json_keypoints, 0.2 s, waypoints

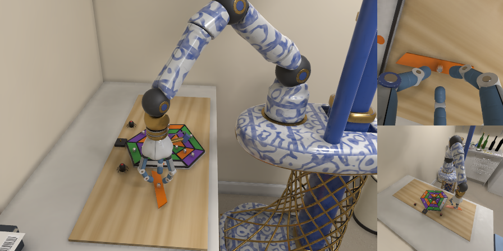R 476 276 62, 1 -1 -100, 1 100 -1, 33, tips 0 -24 146, 21 12 147, -21 12 147. Base. Camera 348 993 675, 5 -86 -51, -100 -7 2
{"arm": {"points": [475.3, 277.5, 181.6, 475.9, 249.7, 61.9, 476.2, 302.4, 61.3], "thumb": [0.0, -24.5, 146.4], "index": [21.0, 12.2, 146.7], "middle": [-21.2, 12.1, 146.7]}, "base": [0.0, 0.0, 0.000]}

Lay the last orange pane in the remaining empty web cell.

{"arm": {"points": [476.5, 276.4, 169.3, 476.9, 254.0, 49.5, 476.7, 296.8, 49.1], "thumb": [0.0, -19.5, 146.4], "index": [17.0, 9.2, 146.7], "middle": [-16.2, 10.1, 146.7]}, "base": [-0.3, -0.7, 0.000]}
